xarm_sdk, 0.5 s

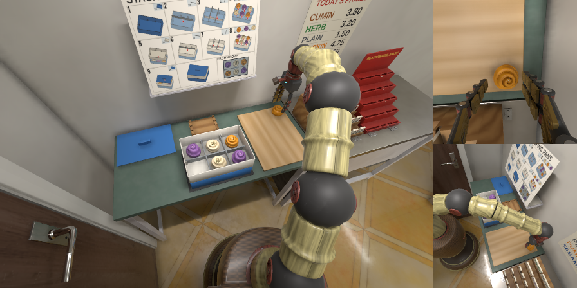R 778 -175 86, 6 2 -100, 96 26 6, 69. Base. Camera 53 186 771, 57 -2 -82, -3 -100 0
arm.set_servo_cartesian([777.7, -174.8, 85.8, 176.7, -0.2, 105.3])
arm.set_gripper_position(442)
base.move(0.0, 0.0, 0.0)

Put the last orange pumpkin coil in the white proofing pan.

arm.set_servo_cartesian([780.9, -177.0, 84.3, 176.2, -0.1, 104.8])
